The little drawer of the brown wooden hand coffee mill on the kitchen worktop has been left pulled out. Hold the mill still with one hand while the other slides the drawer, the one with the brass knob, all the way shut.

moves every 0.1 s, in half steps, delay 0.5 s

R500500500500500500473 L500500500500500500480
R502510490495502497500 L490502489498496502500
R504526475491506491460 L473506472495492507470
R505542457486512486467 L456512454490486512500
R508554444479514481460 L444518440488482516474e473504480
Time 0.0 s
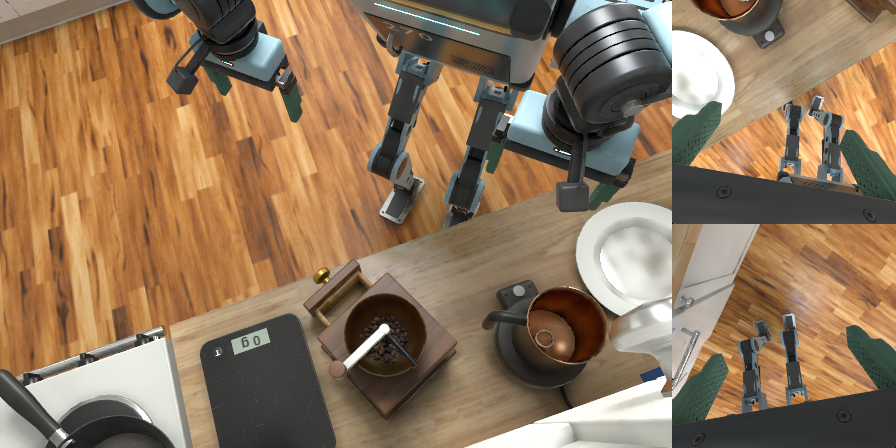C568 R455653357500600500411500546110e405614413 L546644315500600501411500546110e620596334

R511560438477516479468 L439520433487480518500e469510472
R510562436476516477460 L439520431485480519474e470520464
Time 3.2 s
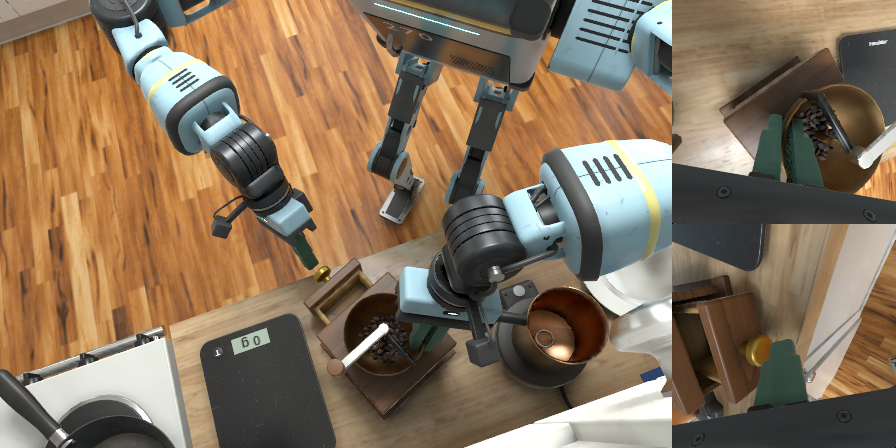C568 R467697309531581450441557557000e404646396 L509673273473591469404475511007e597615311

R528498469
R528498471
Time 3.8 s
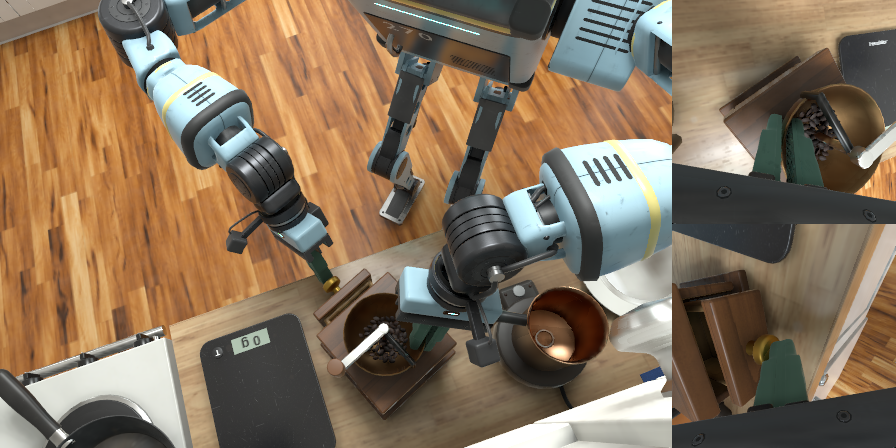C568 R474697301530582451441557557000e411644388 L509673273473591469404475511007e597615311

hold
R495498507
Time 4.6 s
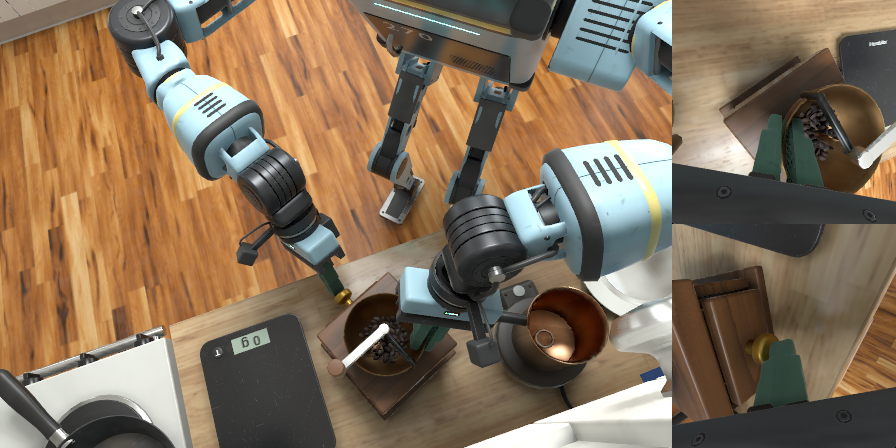C568 R476697299531581450440557557000e412645386 L509674273473591469404475511017e597615311

R469468549502500500527 L519444519
R471464549e473478549 L528422526
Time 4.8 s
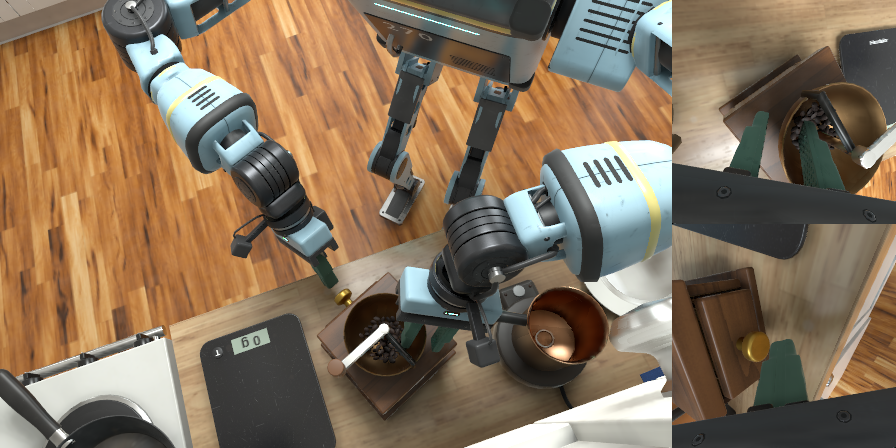C568 R473696303531581450441557557000e409645390 L509674273472591469404474511030e597615311

R473464549500498500519 L537412529
R477462548 L543412530
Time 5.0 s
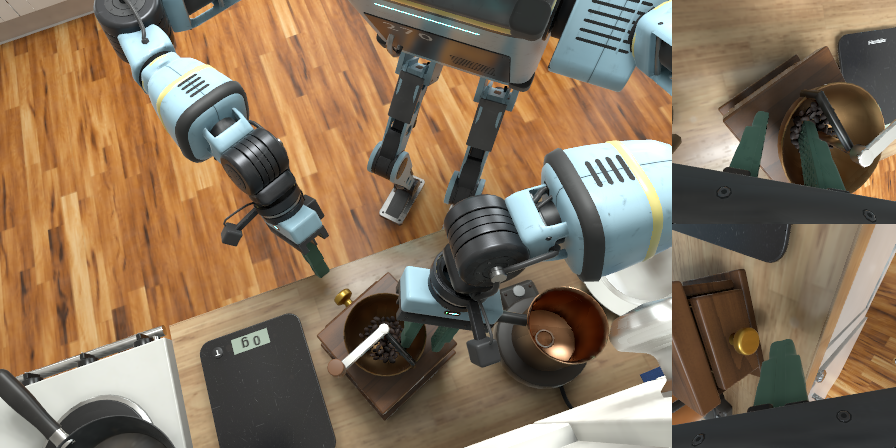C568 R470693308531581450441557556006e406643395 L509673273472591469404474511030e598614312

R478460544500500500518 L547420527500500500525
R483468535 L542436522
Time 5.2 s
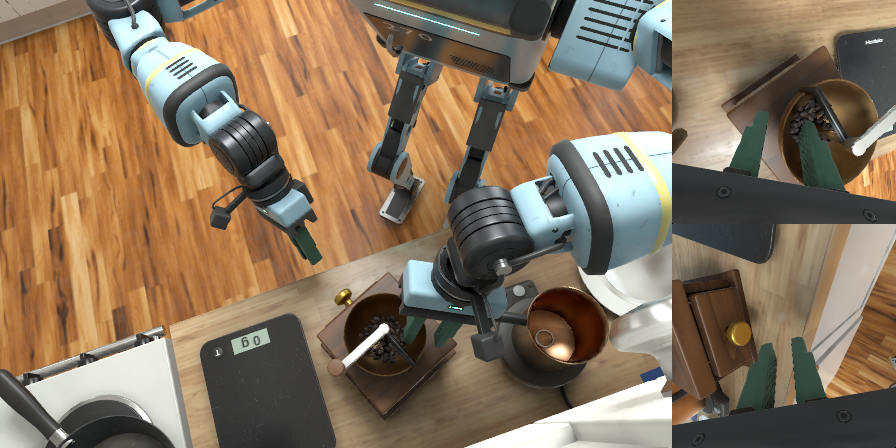C568 R466690313531581450441557557031e402642400 L511667275472591469404474511030e600612313

R490478524 L530458513
R494488513 L517480505
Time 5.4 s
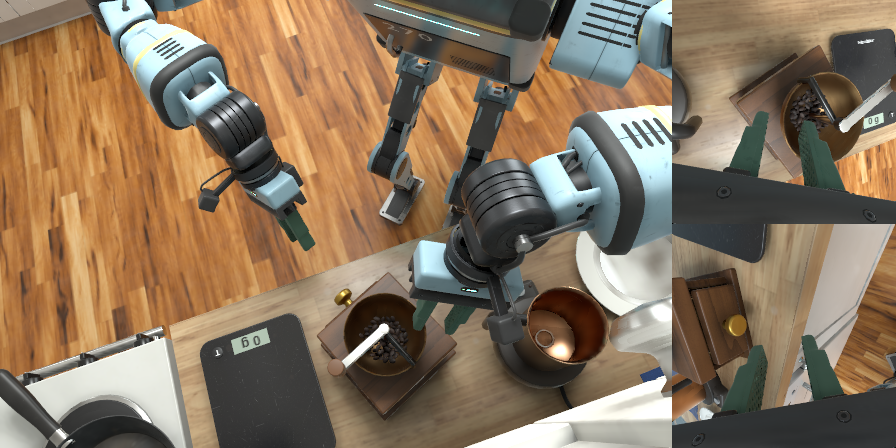C568 R463686319531581450440557556048e400640406 L515657279472591469404474512030e604609316

hold
hold
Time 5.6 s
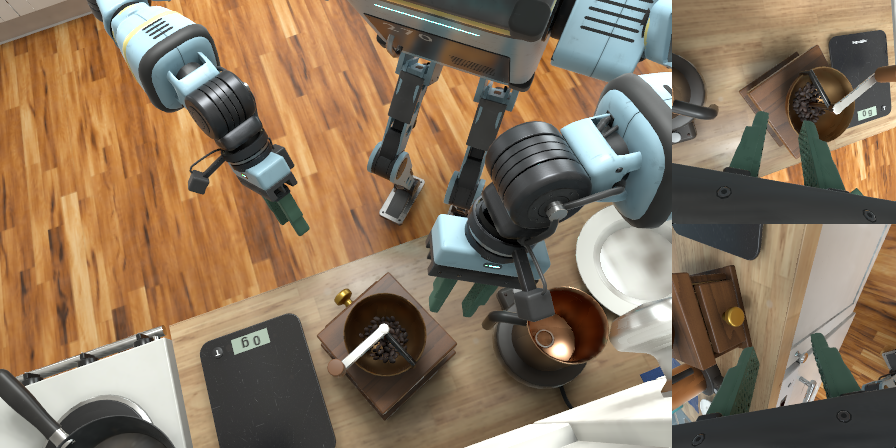C568 R461681324531581450441557556064e397638411 L520648282472591469404474512032e609607320

hold
hold
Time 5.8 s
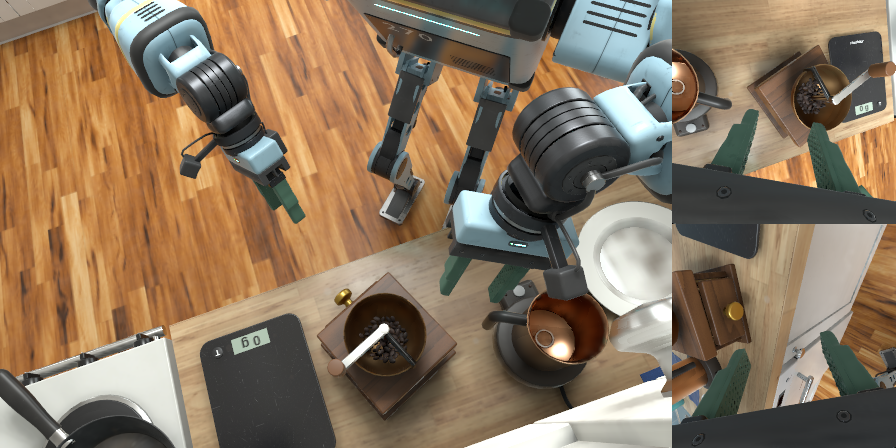C568 R460679326531581450441557556066e396638414 L523643284471591469404474512055e612605322

hold
hold
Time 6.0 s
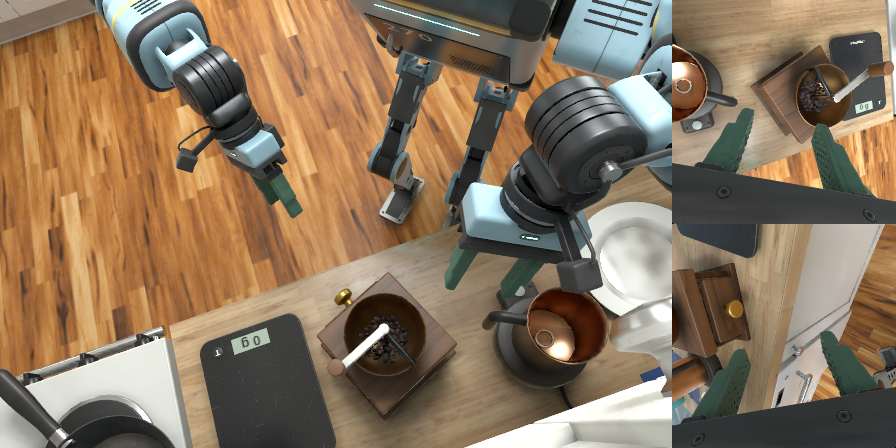C568 R460678327531581450440557556066e396638415 L524643284472591469404474512055e613605322

hold
hold
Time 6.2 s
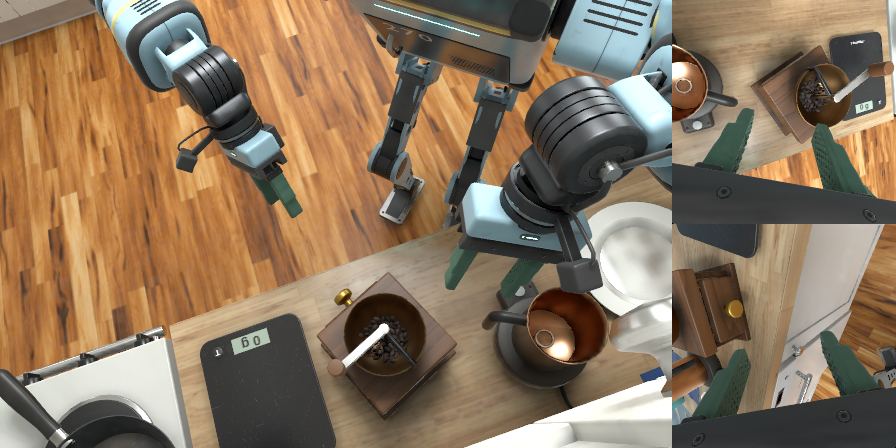C568 R460678327531581450440557556066e396638415 L524643284472591469404474512055e612605322

hold
hold
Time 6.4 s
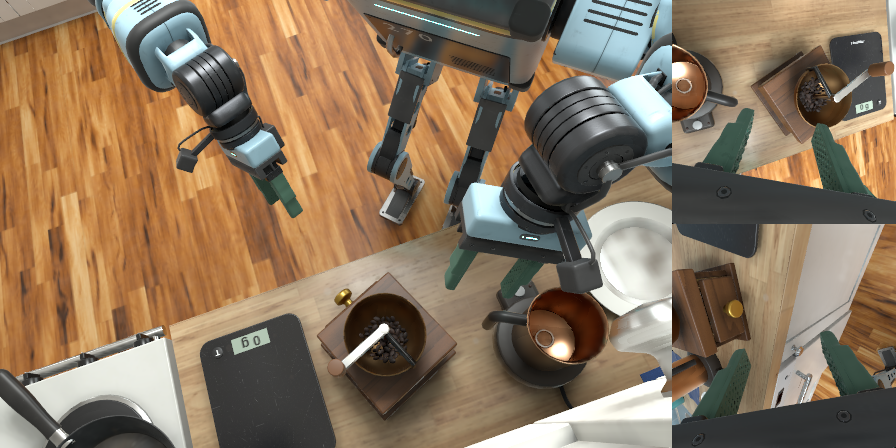C568 R460678327531581450440557556066e396638415 L524643284472591469404474512055e612605322

hold
hold
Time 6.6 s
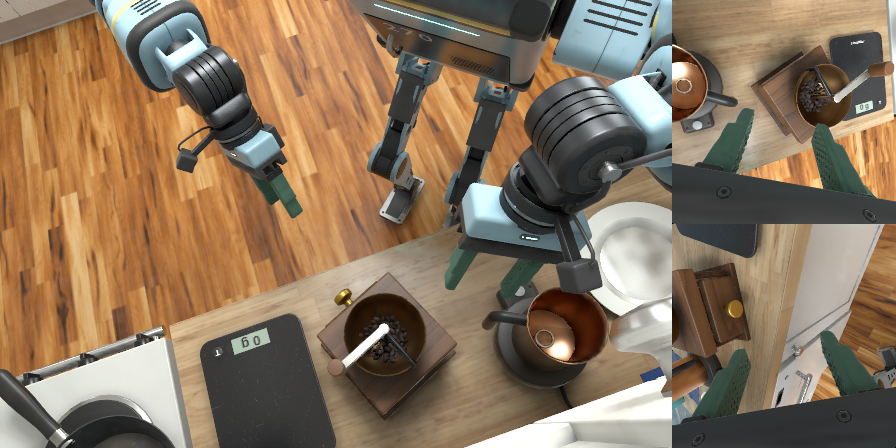C568 R460678327531581450440557556066e396638415 L524643284472591469404474512055e612605322

hold
hold
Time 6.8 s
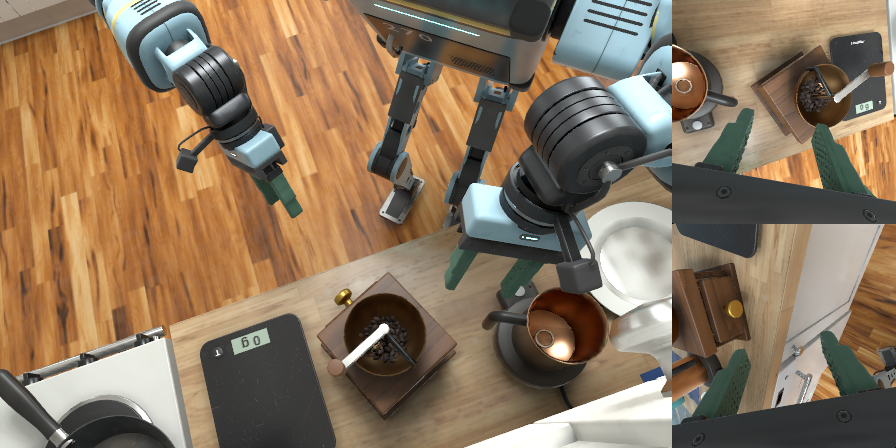C568 R460678327531581450440557556066e396638415 L524643284472591469404474512055e612605322

hold
hold
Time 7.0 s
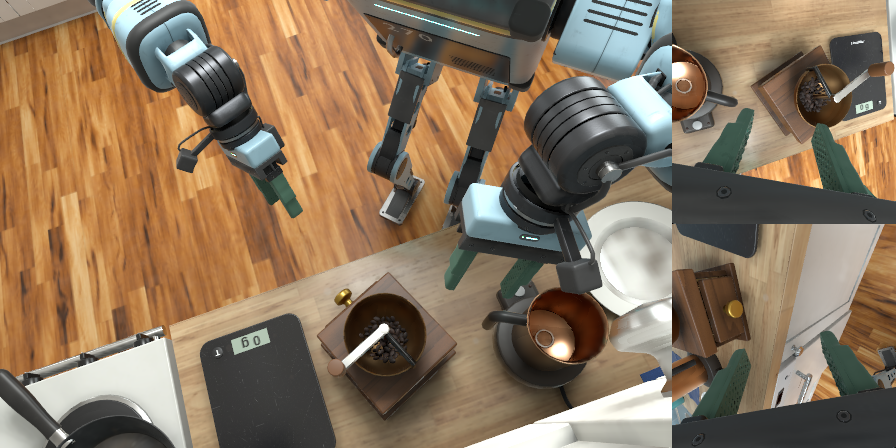C568 R460678327531581450440557556066e396638415 L524643284472591469404474512055e612605322

hold
hold
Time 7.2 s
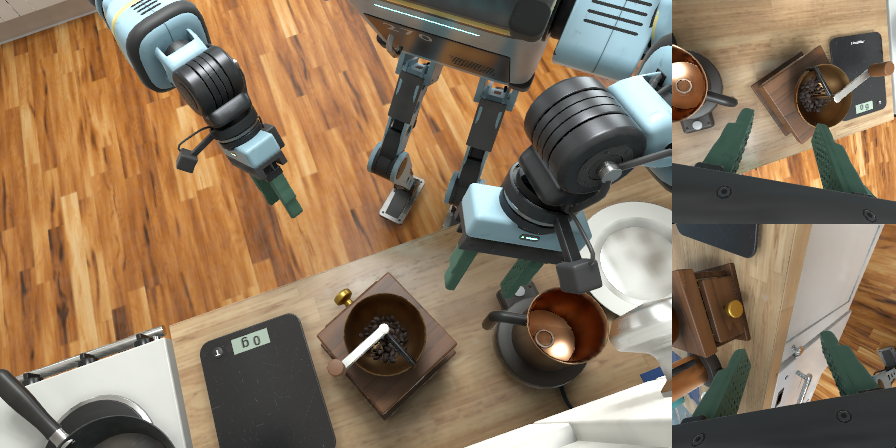C568 R460678327531581450440557556066e396638415 L524643284472591469404474512055e612605322

hold
hold
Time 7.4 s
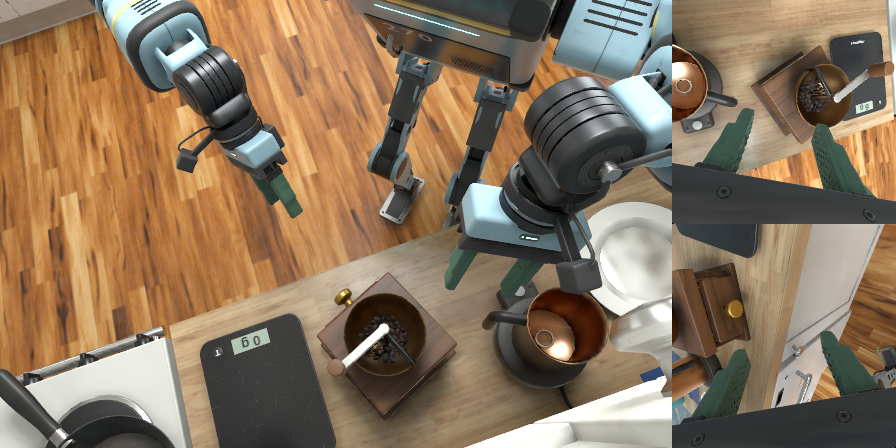C568 R460678327531581450440557556066e396638415 L524643284472591469404474512055e612605322

hold
hold
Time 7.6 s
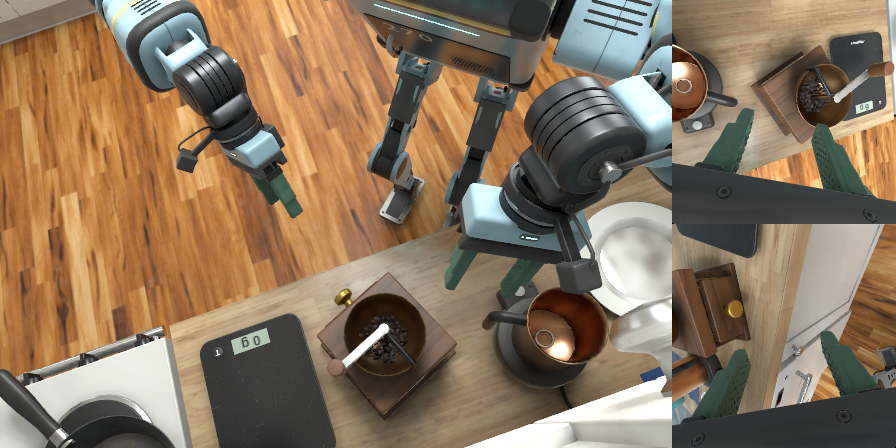C568 R460678327531581450440557556066e396638415 L524643284472591469404474512055e612605322

done
